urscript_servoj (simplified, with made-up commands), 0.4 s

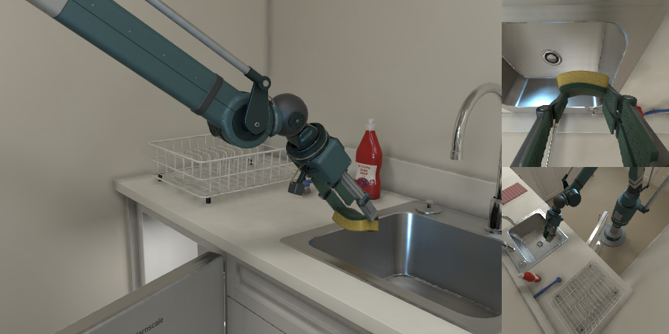R joints 10 29 125 8 49 -11, 1055 -153 996, 67 -2 -74, 3 100 1, 73. Torso joints 72. Camera 127 -1011 1406, 58 78 -25, 80 -60 0
servoj([0.1771, 0.5092, 2.1855, 0.1321, 0.8489, -0.1909])
rq_move(142)
set_torso([0.072])

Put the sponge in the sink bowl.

servoj([0.2096, 0.5912, 2.1418, 0.1423, 0.8428, -0.2122])
rq_move(143)
